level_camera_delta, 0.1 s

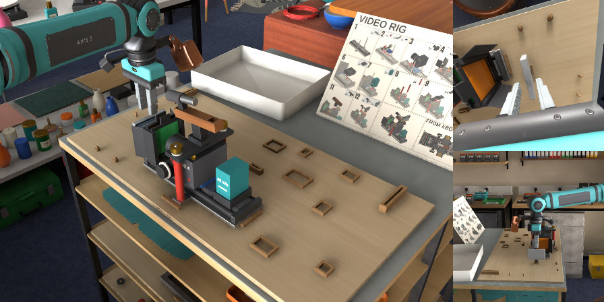R -200 541 980, 0 100 0, -71 0 71, 29. Base. Camera 665, -1 57 82, 100 1 0

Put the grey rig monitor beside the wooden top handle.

R499506500500500500500 B500500500
